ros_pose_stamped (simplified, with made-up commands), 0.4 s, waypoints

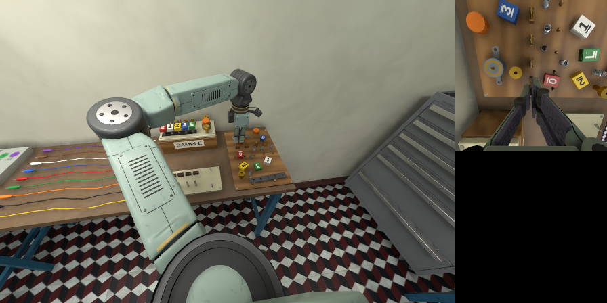R 727 -116 63, 0 0 -100, -100 -3 0, 1. Base. Head -7 47. Camera 235 -9 516, 68 -8 -73, -12 -99 0
pose: {position: {x: 0.7269, y: -0.1164, z: 0.0634}, orientation: {x: -0.717, y: 0.697, z: -0.002, w: 0.001}}
gripper: {position: 0.0009}
base: {forward: 0.0000, left: 0.0000, turn_left: 0.000}
head: {pan: -0.119, tilt: 0.819}

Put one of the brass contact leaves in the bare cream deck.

pose: {position: {x: 0.7026, y: -0.0777, z: 0.0972}, orientation: {x: -0.717, y: 0.697, z: -0.001, w: 0.001}}
gripper: {position: 0.0000}
base: {forward: -0.0001, left: 0.0002, turn_left: 0.000}
head: {pan: -0.119, tilt: 0.817}
